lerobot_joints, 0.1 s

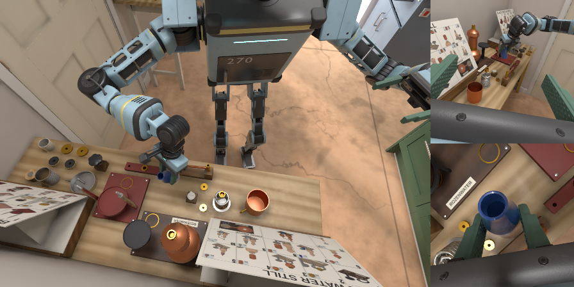R joints 87 59 -71 118 -123 97 102, 481 -332 176, 26 -24 -93, -73 -69 -2, 42. L joints 45 51 14 109 -49 81 -47, 424 299 434, 16 -98 -11, -99 -16 -5, 110. Torso joints 439. Base. Camera 777 -186 900, -49 3 -87, 7 100 -1
{"right_j1.pos": 87.3, "right_j2.pos": 58.9, "right_j3.pos": -70.6, "right_j4.pos": 118.3, "right_j5.pos": -123.4, "right_j6.pos": 96.9, "right_j7.pos": 101.7, "right_grip.pos": 38, "left_j1.pos": 44.6, "left_j2.pos": 51.0, "left_j3.pos": 13.6, "left_j4.pos": 109.2, "left_j5.pos": -49.2, "left_j6.pos": 81.0, "left_j7.pos": -46.5, "left_grip.pos": 100, "t1.pos": 438.9, "forward.pos": 0.0, "left.pos": 0.0, "turn_left.pos": 0.0}

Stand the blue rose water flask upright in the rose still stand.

{"right_j1.pos": 85.8, "right_j2.pos": 61.0, "right_j3.pos": -72.9, "right_j4.pos": 116.0, "right_j5.pos": -132.0, "right_j6.pos": 89.9, "right_j7.pos": 93.4, "right_grip.pos": 29, "left_j1.pos": 44.7, "left_j2.pos": 51.0, "left_j3.pos": 13.6, "left_j4.pos": 109.1, "left_j5.pos": -49.2, "left_j6.pos": 81.0, "left_j7.pos": -46.6, "left_grip.pos": 100, "t1.pos": 438.9, "forward.pos": 0.1, "left.pos": 0.1, "turn_left.pos": 0.0}
